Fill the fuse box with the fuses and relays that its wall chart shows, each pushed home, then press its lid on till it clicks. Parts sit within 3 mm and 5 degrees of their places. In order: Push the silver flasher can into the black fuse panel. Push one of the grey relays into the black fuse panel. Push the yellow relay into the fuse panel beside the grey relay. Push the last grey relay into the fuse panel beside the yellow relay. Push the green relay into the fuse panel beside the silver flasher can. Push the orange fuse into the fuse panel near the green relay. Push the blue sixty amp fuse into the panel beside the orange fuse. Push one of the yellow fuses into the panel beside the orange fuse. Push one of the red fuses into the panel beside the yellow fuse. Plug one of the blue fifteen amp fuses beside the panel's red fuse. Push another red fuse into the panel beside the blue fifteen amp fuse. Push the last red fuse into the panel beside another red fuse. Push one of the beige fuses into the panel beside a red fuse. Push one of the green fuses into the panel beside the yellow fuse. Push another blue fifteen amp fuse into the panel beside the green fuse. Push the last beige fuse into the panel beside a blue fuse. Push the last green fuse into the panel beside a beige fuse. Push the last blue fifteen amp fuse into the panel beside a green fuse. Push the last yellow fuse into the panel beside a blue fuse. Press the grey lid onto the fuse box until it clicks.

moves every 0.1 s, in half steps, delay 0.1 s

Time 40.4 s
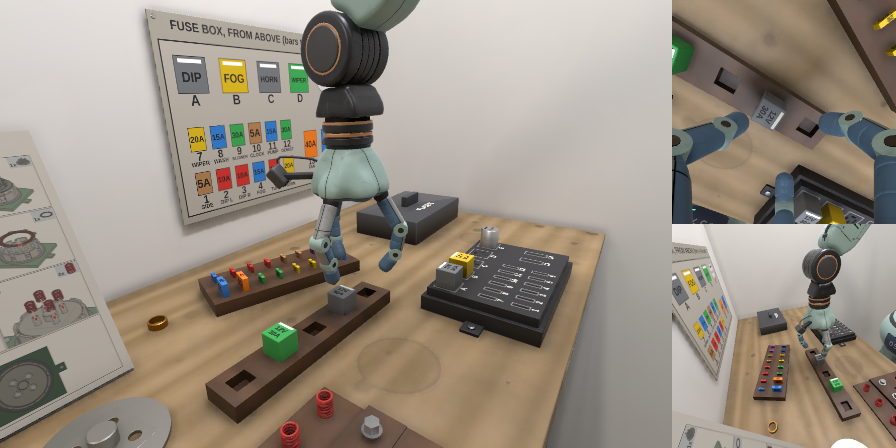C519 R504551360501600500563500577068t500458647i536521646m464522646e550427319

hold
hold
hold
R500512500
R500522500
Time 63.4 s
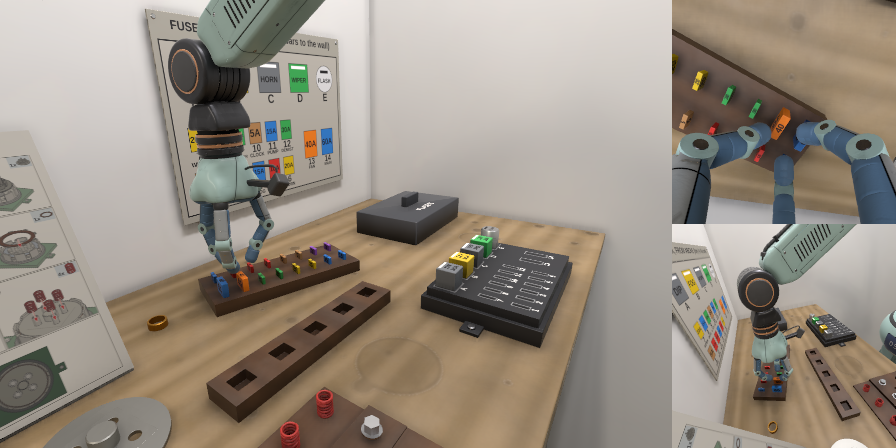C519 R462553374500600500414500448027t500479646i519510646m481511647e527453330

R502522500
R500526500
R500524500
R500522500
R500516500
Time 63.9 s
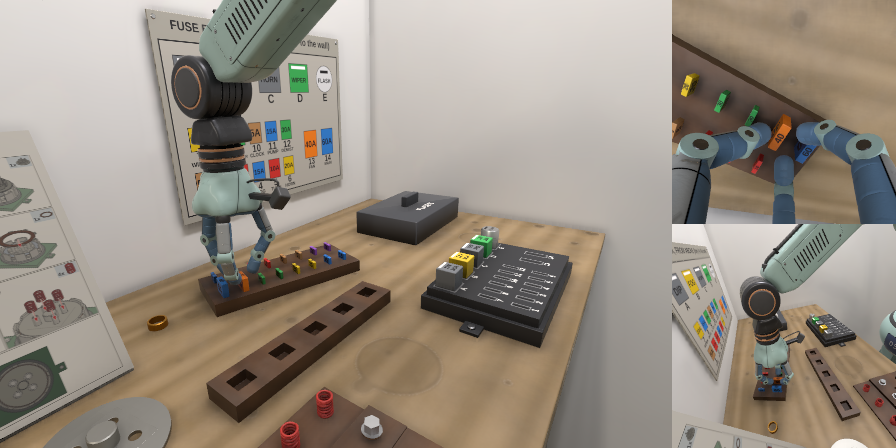C519 R462559374500600500414500448027t500479646i519510646m481511647e525456331

R500510500
hold
hold
Rt500505500i496498500m505497500
hold
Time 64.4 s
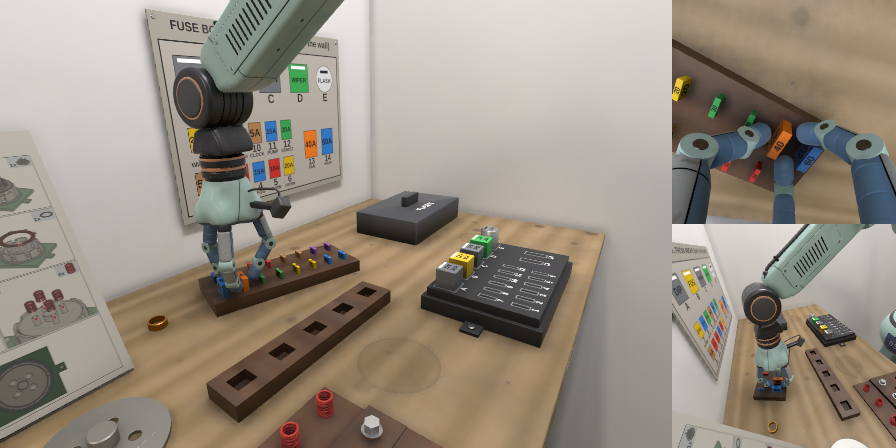C519 R462560374500600500414500448027t500479646i519510646m481511647e525457331

Rt500505500i496498500
Rt500505500i496498500m505497500
Rt500505500i496498500m505497500
Rt500499500i496498500m505497500
Rt500499500i496497500m500500499
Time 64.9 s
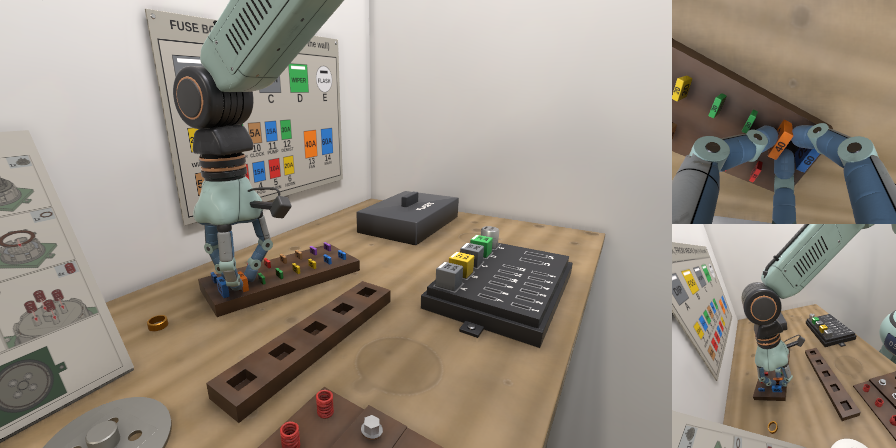C519 R462560374500600500414500448013t500485647i513508647m489507648e525456331

Ri495497500
hold
Rt500503499i498499499m502499499
Rt500512494i488492491m514491492
Rt500522488i477486482m525485483
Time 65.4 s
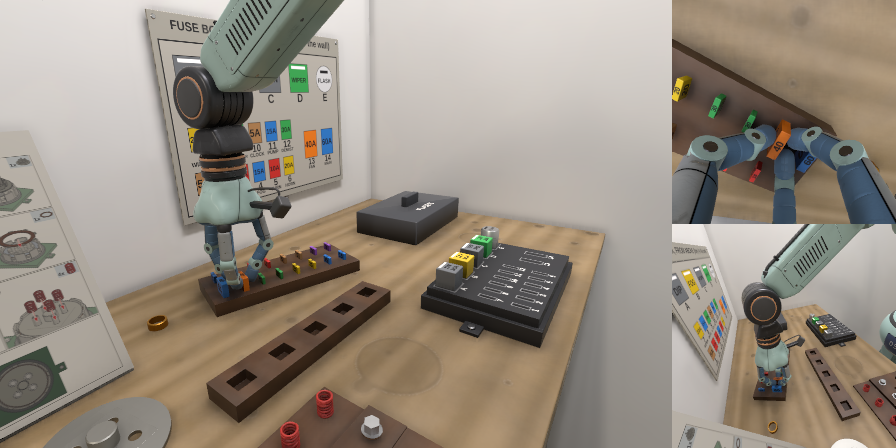C519 R462560374500600500414500448010t500484647i509506647m489507646e525456331

Rt500527483i473482475m528483477
Rt500525484i474483476
hold
hold
R500484500
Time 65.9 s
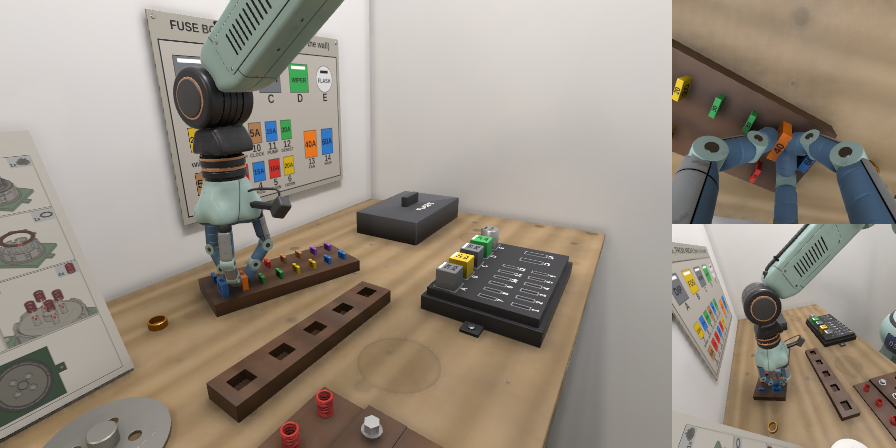C519 R462560374500600500414500448003t500487646i505505644m495505644e525456331

R504468500500502500500
R520456501500514500500
R540452502500530500500
R564456504498546500500
R584464505498558500500
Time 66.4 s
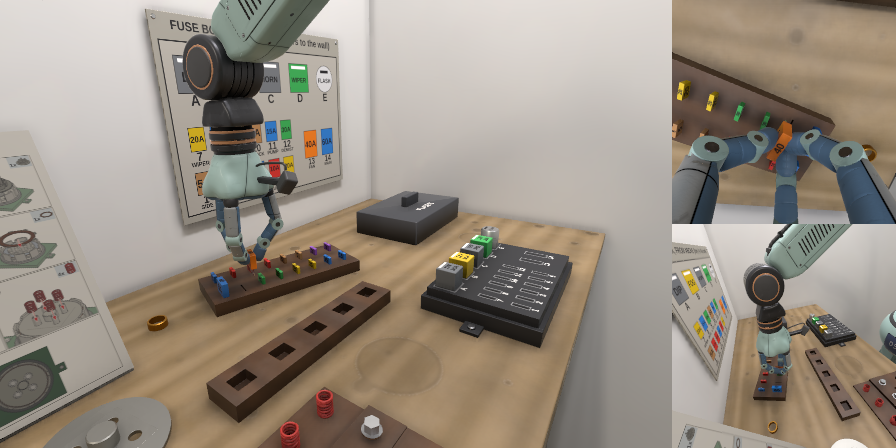C519 R468551375500600500407500462003t500487646i505505644m495506644e529450330

R592472505500566500500
R594478505500568498500
R594482505498566498500
R594484505498566498500
R596488506500568498500
